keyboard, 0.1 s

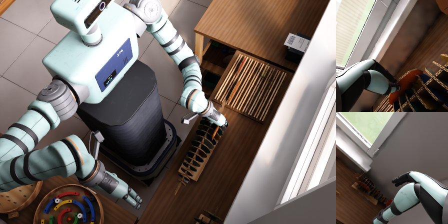R -168 813 141, 0 100 0, 82 0 -58, 81, tips 13 -10 103, 18 89 104, 3 90 105. L 123 1156 455, 14 98 15, -88 5 48, 0, tips 14 -32 105, 14 -45 106, 6 -37 58. Base. Camera 2091, -6 91 41, 100 7 0

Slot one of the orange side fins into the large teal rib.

L> f2
